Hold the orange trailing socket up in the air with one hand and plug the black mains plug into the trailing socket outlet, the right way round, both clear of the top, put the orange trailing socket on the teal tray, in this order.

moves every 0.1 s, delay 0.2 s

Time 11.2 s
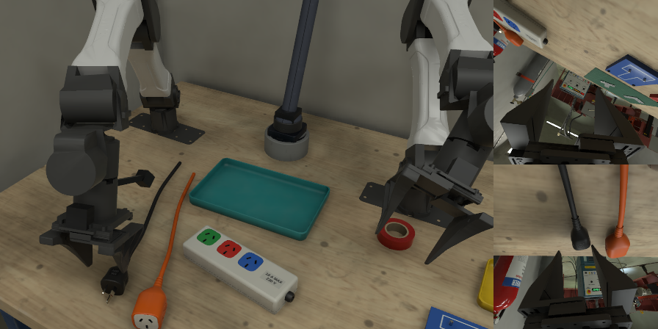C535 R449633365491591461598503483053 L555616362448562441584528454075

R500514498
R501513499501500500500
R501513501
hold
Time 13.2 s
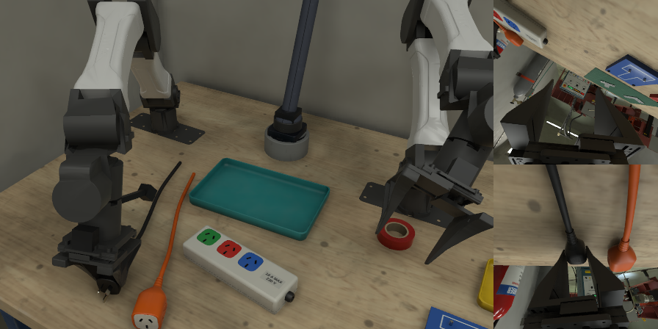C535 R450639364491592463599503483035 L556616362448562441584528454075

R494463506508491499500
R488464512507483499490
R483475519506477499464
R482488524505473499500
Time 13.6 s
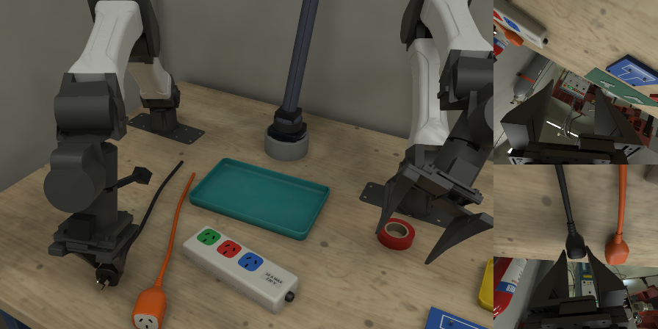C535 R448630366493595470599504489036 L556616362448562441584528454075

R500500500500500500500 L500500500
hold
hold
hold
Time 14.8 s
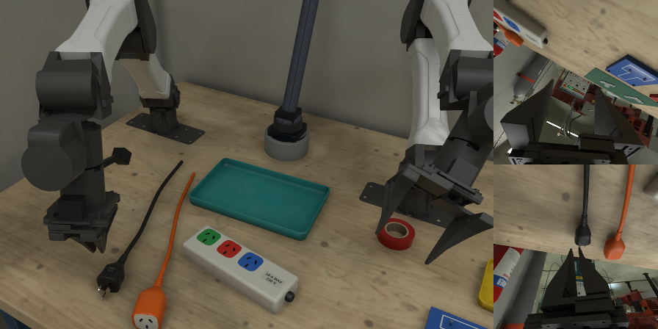C535 R446626368496595469600504499022 L555616362448562441584528454075

R504498497487509500500
hold
hold
R500495500498501500500
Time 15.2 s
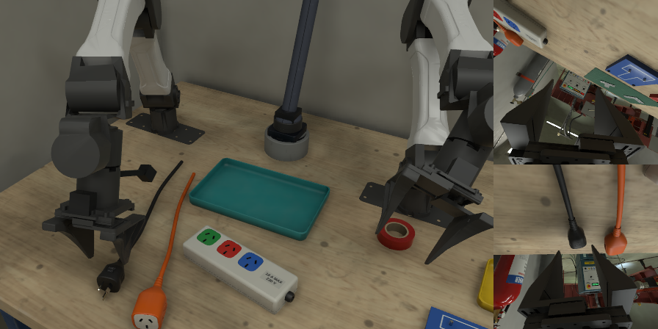C535 R449630367490587452598501480054 L555616362448562441584528454075

hold
hold
R501497498498501500500
R501502497499501500500
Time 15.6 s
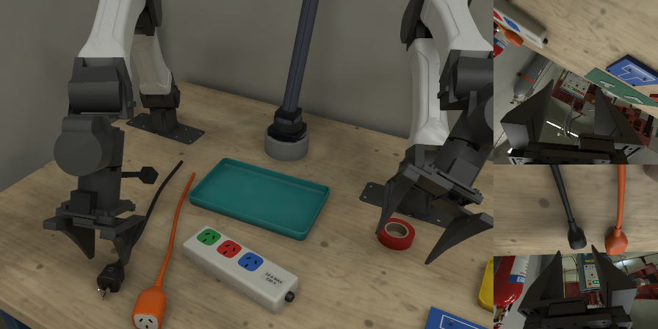C535 R449630367490587452598500480054 L555616362448562441584528454075

R500511497500501499500
R500520497502500499500
R502527497
R501531498503500499500
R499529499
R501526500
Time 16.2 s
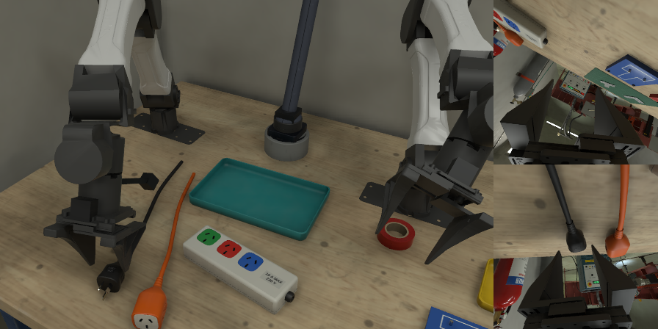C535 R449634366490587452598500480054 L556616362448562441584528454075

R500520500
R500515500
hold
hold
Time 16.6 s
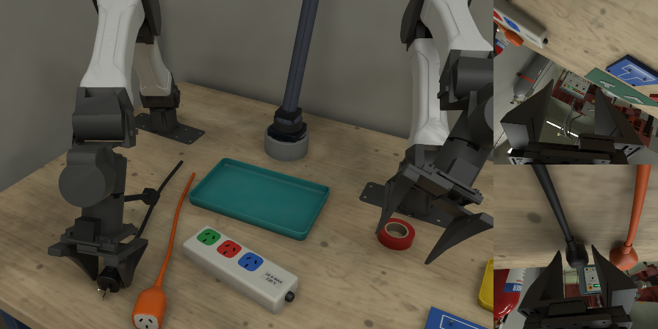C535 R449641365490588453598500480054 L555616362448562441584528454075

R500510502502500499460
R500510502502500499460
R500509502501500499460
R500509502501500499490
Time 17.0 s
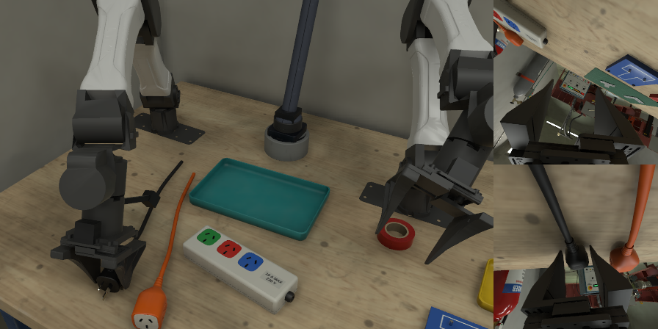C535 R449641365490588453598500480037 L555616362448562441584528454075

R500509502502500499490
R500509502502500499490
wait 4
R500500502
R500489501
R500470500501500499500
R500449497
R500434497498499499500
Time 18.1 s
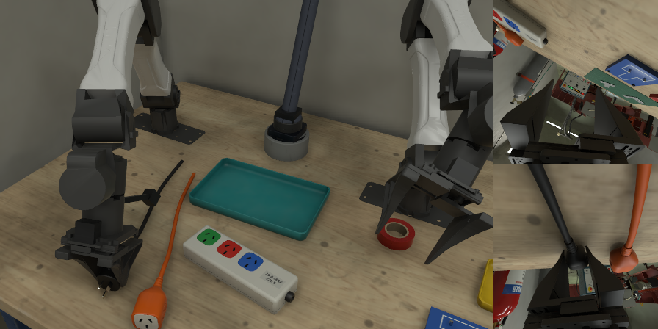C535 R449640366490589455598500480034 L555616362448562441584528454075

R500425499497497499500
R501424505496492499500
R501429511496485499500
R500444518496478500500
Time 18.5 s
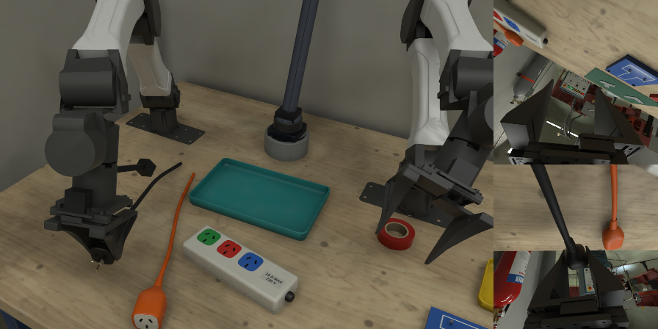C535 R449620366492590457598500482034 L555616362448562441584528454075

R499459521496474500500
R499473525497471499500
R500485527498470499500
R500493529499469500500
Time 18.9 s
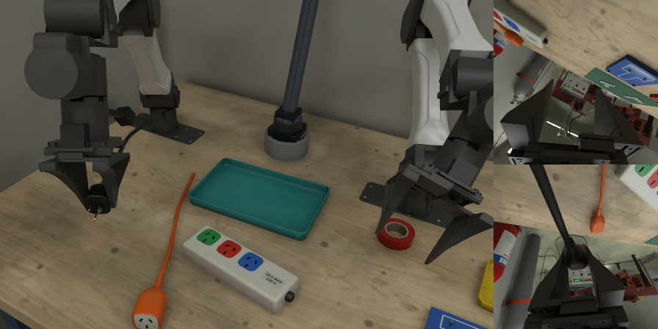C535 R449604371503589454600500508034 L555616362448562441584528454075

R500496528499469500500
R501496527498470499500
R502497527498470499500
R502505526498470499500
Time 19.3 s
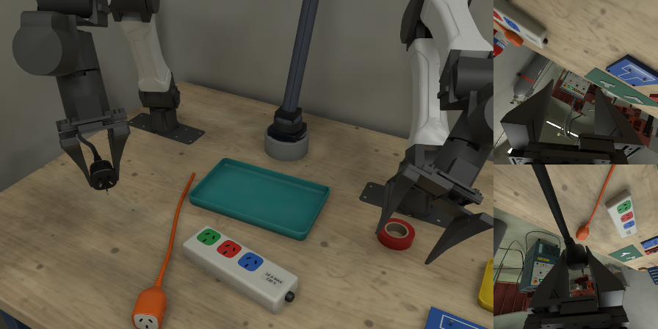C535 R449601380522588458588500547034 L555616362448562441584528454075

R502516523498472499500
R501532520499477499500
R501544515499482499500
R501552508498489499500
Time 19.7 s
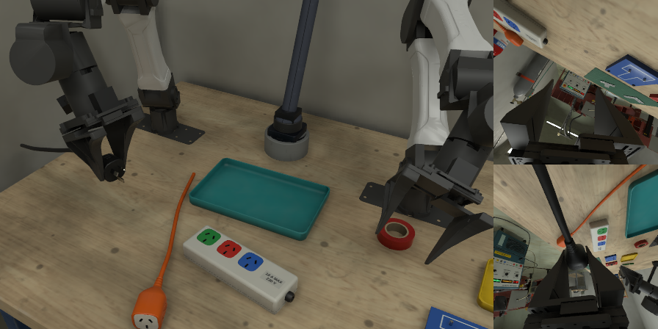C535 R449608390539587471559500581034 L555616362448562441584528454075

R501553503
R500548501
R500542501
R500536501500500499500
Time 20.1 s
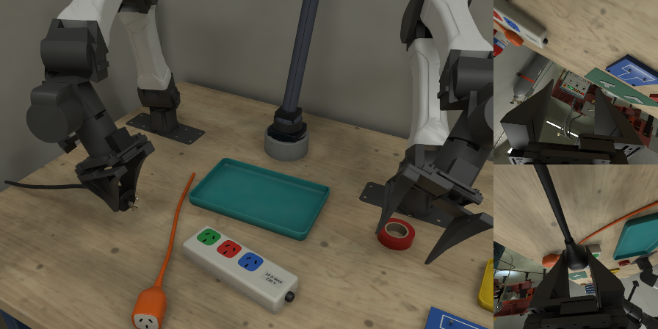C535 R450626393543587477549500587034 L555616362448562441584528454075

R500532503502500498500
R500526504
R500519503
R500512502
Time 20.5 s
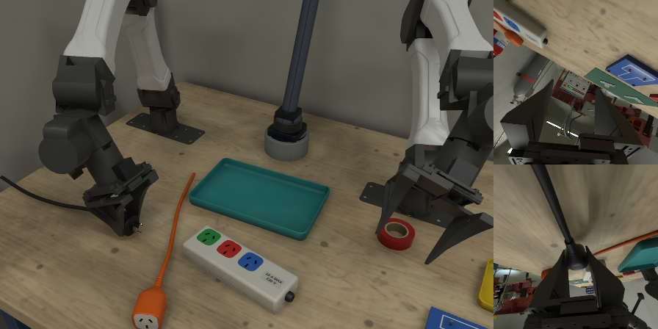C535 R450639393543587475549501587034 L555616362448562441584528454075

hold
hold
R500512502501499500519
hold
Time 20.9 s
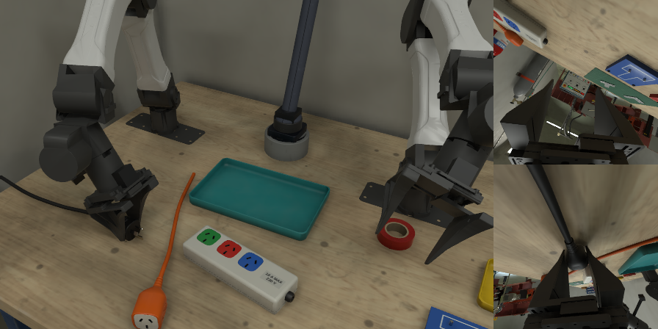C535 R450642393544587476549500587034 L555616362448562441584528454075

R498512499
hold
R495512494
R495510494
R494503495
R494493497
R493481497499502501500
R493469497501508500500
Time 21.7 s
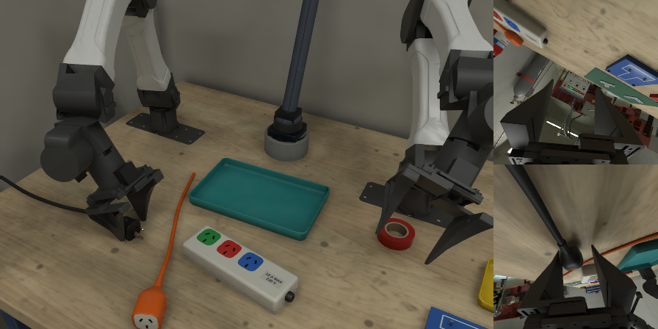C535 R451641395546586478549496587053 L555616362448562441584528454075

R492463494505516498500
R493465494509526494500
R493472496514533492500
R495482499517536490500
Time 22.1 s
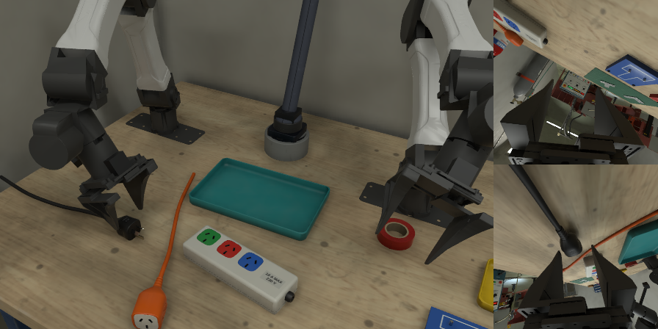C535 R449633395545587478560488579053 L555616362448562441584528454075

R496489500520537488500 L499500500
R497494501520537487500 L496500500501500500500
R497495501521538487500 L486502500504498499500
R497495501521538487500 L470504500508496497500
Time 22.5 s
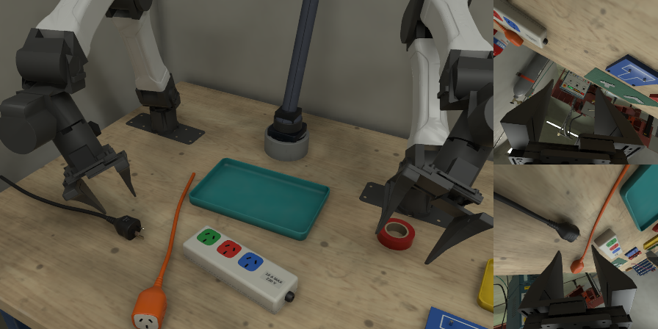C535 R447625394545586475586466538053 L555616362448562441584528454075

R497495500520537487500 L455502497510495496497
R498496501520537487500 L443497493511493495500
R498497501519536487500 L437497491510492494500
R498499502520537487500 L433499493508492493500
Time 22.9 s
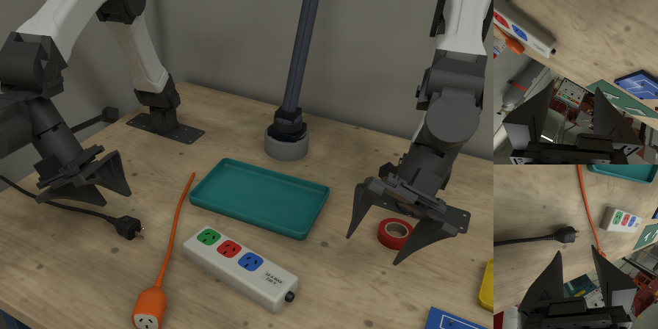C535 R446623395546585475582449474053 L540619362455573449588530464072

R498503504521537486500 L434503496507493493496
R499504504521537486500 L434505497506493491500
R498503502520537486500 L434507498504493490500
R498501500519537487500 L433509501502493490500
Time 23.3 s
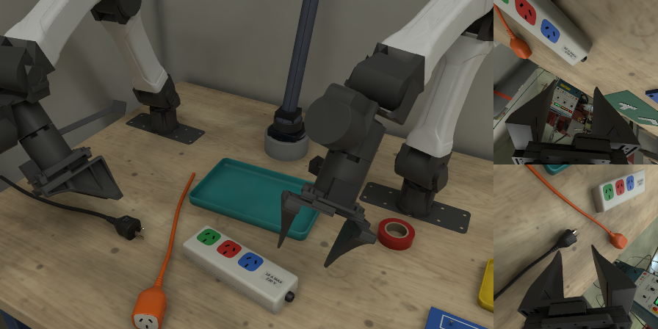C535 R445623396547585475548452426053 L513619359466582453594525476068

R498499499518537487500 L434510503500493489496
R498498499517536488500 L436510502498493489500
R498500499517536488500 L437512501495493489500
R498502499517535488500 L439515501491494490500
